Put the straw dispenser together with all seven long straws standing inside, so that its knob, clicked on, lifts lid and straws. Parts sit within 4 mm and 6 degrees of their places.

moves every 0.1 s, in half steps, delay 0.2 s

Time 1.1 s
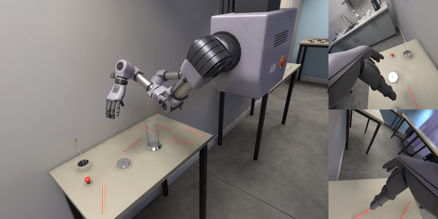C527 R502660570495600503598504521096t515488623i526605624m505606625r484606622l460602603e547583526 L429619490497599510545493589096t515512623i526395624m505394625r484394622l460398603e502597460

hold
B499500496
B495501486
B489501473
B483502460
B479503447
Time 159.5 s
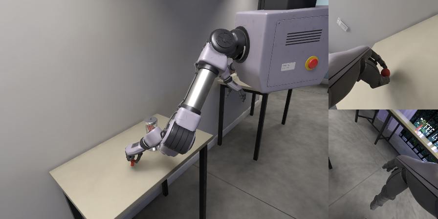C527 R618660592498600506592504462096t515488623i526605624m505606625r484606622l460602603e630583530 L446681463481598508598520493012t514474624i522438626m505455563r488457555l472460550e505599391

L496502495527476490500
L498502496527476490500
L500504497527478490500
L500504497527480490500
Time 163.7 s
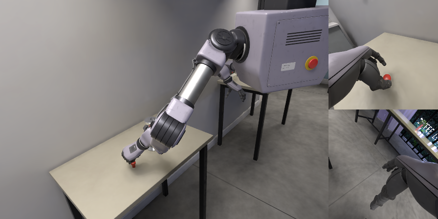C527 R618660592498600506592504462096t515488623i526605624m505606625r484606622l460602603e630583530 L446676463488591540596500528029t515484624i523423626m505457574r489460566l473462560e497589386

hold
Lt500501500i500499500m500500501
Lt500507501i501492501m500499512
Lt500517501i502482501m500485535
Lt500524499i502475499m500463547
Lt500522498i502482498m500442538
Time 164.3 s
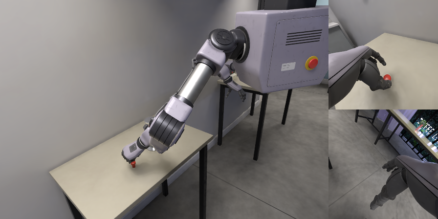C527 R618660592498600506592504462096t515488623i526605624m505606625r484606622l460602603e630583530 L446675463488591540596500528031t515485625i523421626m505457577r489460566l473462560e497588386

Li501489497m500456518
Lm500472503
Lm500488499
hold
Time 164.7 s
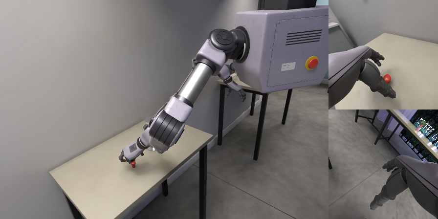C527 R618660592498600506592504462096t515488623i526605624m505606625r484606622l460602603e630583530 L446675463488591540596500528096t515511623i526398626m505403626r489460566l473462560e497588386

hold
hold
L499498502497500498500t500492502i500499500m500503500
L498498503492500497500t500489502i500503500m500506500
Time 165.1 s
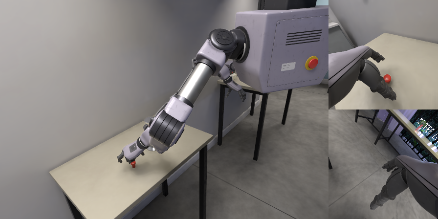C527 R618660592498600506592504462096t515488623i526605624m505606625r484606622l460602603e630583530 L446675463488591540596500528096t515512623i525399626m505394625r489460566l473462560e497588386

L497498505483502496500t500486501i499506499m500509500
L498498506473502493500t500487500i499509499m500511500
L499496509467500491500t500490500i499509499m500511500
L499498509464498489500t500490500i499510500m500511500
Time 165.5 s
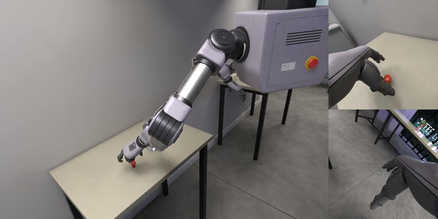C527 R618660592498600506592504462096t515488623i526605624m505606625r484606622l460602603e630583530 L446675463491594532596500527082t515500625i525404626m505401625r489460566l473462560e495588388

L500500507466498489500t500490500i499511500m500511500
L500500507472500490500t500494500i499511500m500511500
L501500506480500493500t500496500i499505500m500511500
L501500506488500496500t500497500i500505500m500505500
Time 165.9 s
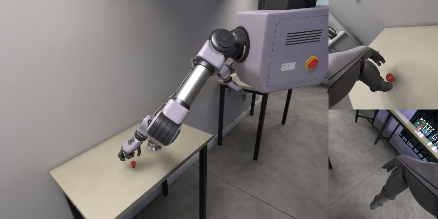C527 R618660592498600506592504462096t515488623i526605624m505606625r484606622l460602603e630583530 L446675464497599511596500528060t515489625i524415625m505414625r489460566l473462560e494593394

Li500504500m500504500
L500500500497500500500t500497500
Li500501500m500502500
Lt500492499i500503500m500505499r500499498l500500498
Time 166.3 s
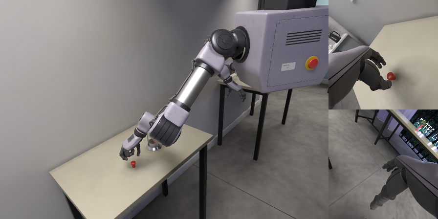C527 R618660592498600506592504462096t515488623i526605624m505606625r484606622l460602603e630583530 L446675464501600501596499528047t515484625i523423625m505423625r489460566l473462560e495597398

Lt499500500i500500501m500501500r500499500l500500499
Lt499500500i500501500m500499500l500500501
Lt500502500i500499500r500500501l500500501
Lt500501500
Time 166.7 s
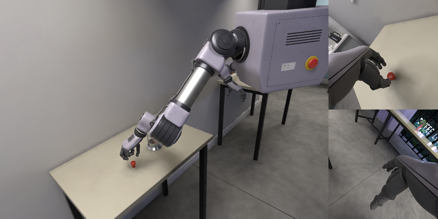C527 R618660592498600506592504462096t515488623i526605624m505606625r484606622l460602603e630583530 L446675464500600500596500528041t515481624i523425626m505426625r489459565l473462559e495597398

hold
L500506500
L500516500
L502526501
L502532501
L500532500
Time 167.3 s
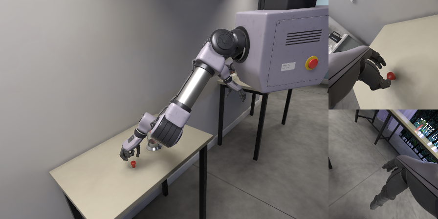C527 R618660592498600506592504462096t515488623i526605624m505606625r484606622l460602603e630583530 L446676464500600500596500528042t515482624i523424625m505424625r489459566l473462559e497598399

L500528500t500498500i500502500m500501500
L500520500t500495500i500505500m500505500
L500512500
L500506500t500495500i500505500m500505500
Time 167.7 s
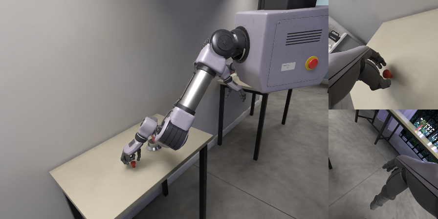C527 R618660592498600506592504462096t515488623i526605624m505606625r484606622l460602603e630583530 L446684464500600500596500528041t515481624i523425625m505425625r489459566l473462559e502604402

L500502500t500496500i500505500m500505500
Lt500496500i500505500m500505500
Lt500496500i500505500m500505500
Lt500496500i499505500m500505500
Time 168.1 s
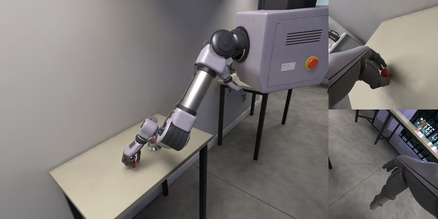C527 R618660592498600506592504462096t515488623i526605624m505606625r484606622l460602603e630583530 L446685464500600500596500528030t515476624i522431625m505431625r489459566l473462559e503605402

Lt500496500i499505500m500505500
Lt500501500i500501500m500502500
Lt501493498i500503499m500502499
Lt501486496i500505498m500504498r500500497l500500498
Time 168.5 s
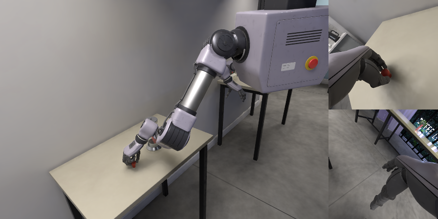C527 R618660592498600506592504462096t515488623i526605624m505606625r484606622l460602603e630583530 L446685464500600500596500528022t515473625i522436626m505436626r489459566l473462559e503605402

Lt502481495i499508498m500507497
Li499508497r500500497l500500497
Li499510497m500508496r500500497
Ll500500498
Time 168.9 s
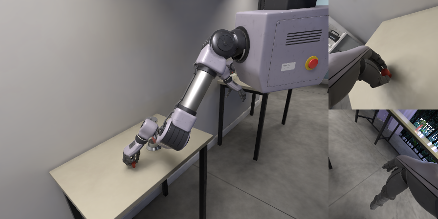C527 R618660592498600506592504462096t515488623i526605624m505606625r484606622l460602603e630583530 L446685464500600500596500528020t515471624i522436626m505436625r489459563l473462558e503605402

L500492500m500508497r500500497l500500498
L502480501r500500497l500500498
L506460509499502502500
L509442519495506504500r500499497l500499498
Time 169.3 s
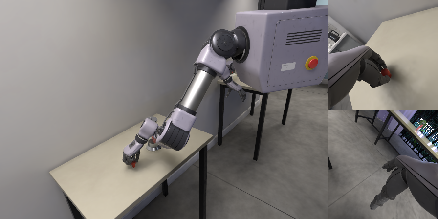C527 R618660592498600506592504462096t515488623i526605624m505606625r484606622l460602603e630583530 L446683464500600500596500528019t515471624i522437625m505437625r489459560l473462555e502605402

L517424531492512504500
L523416540491516506500
L527410548491520506500r500499499l500499498
L529410552491522506500
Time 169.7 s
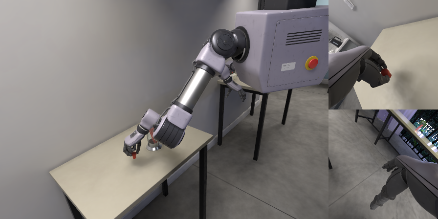C527 R618660592498600506592504462096t515488623i526605624m505606625r484606622l460602603e630583530 L449670469497600496598504522019t515471624i522437625m505437625r488459557l473462553e498600400

L531412553491522506500
L533414555490524503500
L534418560493526500500
L533424565498526499500
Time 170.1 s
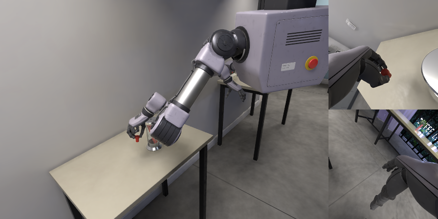C527 R618660592498600506592504462096t515488623i526605624m505606625r484606622l460602603e630583530 L456648481491599490600509503019t515471624i522437625m505437625r488458556l472461551e495601405

L538432571503524495500
L539446574507522490500
L537460572509520487500
L532472562511516488500
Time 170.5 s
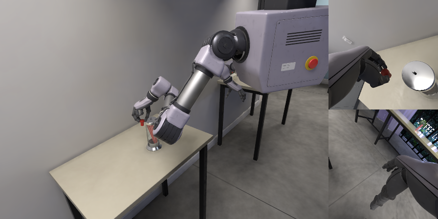C527 R618660592498600506592504462096t515488623i526605624m505606625r484606622l460602603e630583530 L464634496493599493599506485019t515471624i522437625m505437625r488458556l472461551e498608416

L522484542509510491500
L513492526507506493500
L506498512
hold
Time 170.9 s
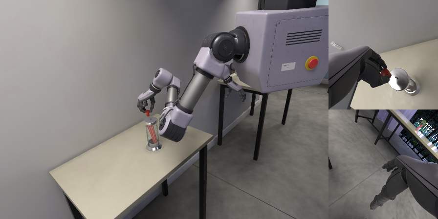C527 R618660592498600506592504462096t515488623i526605624m505606625r484606622l460602603e630583530 L469630506499600499597500477019t515471624i522437625m505437625r488458556l472461551e501612424

hold
hold
hold
hold
hold
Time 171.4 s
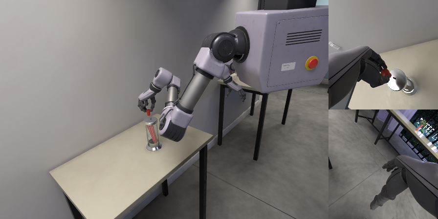C527 R618660592498600506592504462096t515488623i526605624m505606625r484606622l460602603e630583530 L470630507500600500597500477019t515471624i522437625m505437625r488458556l472461551e502612425

L503506502
L507512505
L511518505
L509520504
L506520502
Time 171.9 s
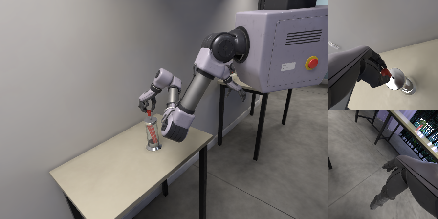C527 R618660592498600506592504462096t515488623i526605624m505606625r484606622l460602603e630583530 L471631507500600500597500477019t515471624i522437625m505437625r488458556l472461551e504613425

L502518501
L500516500
L500512500
L500506500
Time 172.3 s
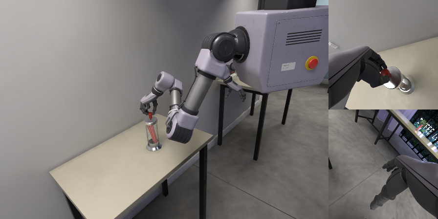C527 R618660592498600506592504462096t515488623i526605624m505606625r484606622l460602603e630583530 L472636508500600500597500477019t515471624i522437625m505437625r488458556l472461551e509616426

hold
hold
L500500500
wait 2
L500502500t502473490i499514495m500513494l500499500
L500504500t504462482i498520492m500519491
L502506501t505461481i498521492
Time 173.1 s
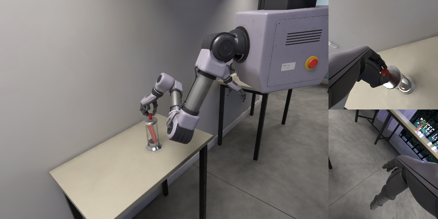C527 R618660592498600506592504462096t515488623i526605624m505606625r484606622l460602603e630583530 L472637508500600500597500477019t515471624i522437625m505437625r488458556l472461551e509616425

L503508500m500520490
L504516498i498522491r500499500
L507524497
L510532497
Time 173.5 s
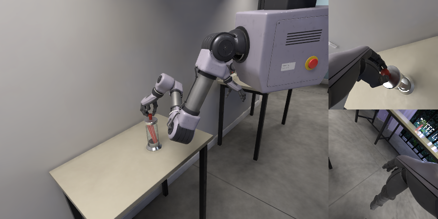C527 R618660592498600506592504462096t515488623i526605624m505606625r484606622l460602603e630583530 L472637508500600500597500477018t514469624i522437625m505437625r488458556l472460551e510617426

L512540494
L512542494
L513544492
hold
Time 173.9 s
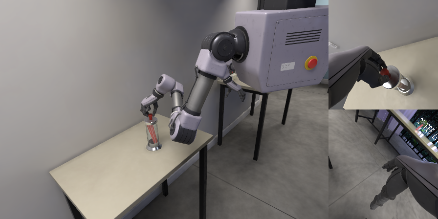C527 R617660592497600506592505462096t515488623i526605624m505606625r484606622l460602603e630583530 L472638508498600501597502477018t514470623i522438625m505437624r488457556l472460551e513618425

L511544491
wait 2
L510538492
L507530493
L505518493
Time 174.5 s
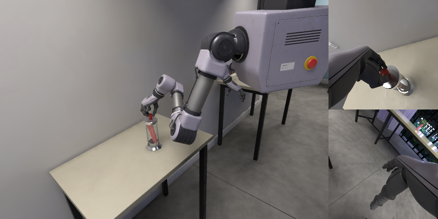C527 R617660592497600506592505462096t515488623i526605624m505606625r484606622l460602603e630583530 L472638508498600502597502476018t513470623i522438625m505437624r488457556l472460551e513618425

L501506496
L500498497
L498490499
L497486500
